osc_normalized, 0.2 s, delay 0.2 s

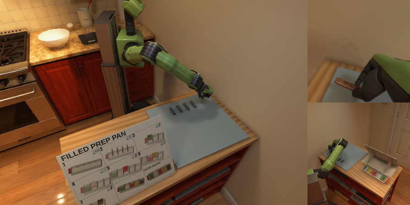R 538 -333 58, -6 26 -96, 96 28 1, 1, tips 15 34 125, 16 56 126, 6 44 67, -10 41 59. Base. Camera 289 -1208 830, -5 72 -69, 100 6 -1

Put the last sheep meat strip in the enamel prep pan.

[-0.003, 0.000, 0.044, 0.025, 0.005, 0.008, 1.00, 0.000, 0.000, 0.000, 0.000, 0.000, 0.000, 0.000, 0.000, 0.000, 0.000, 0.000, 0.000, 0.000, 0.000, 0.000]
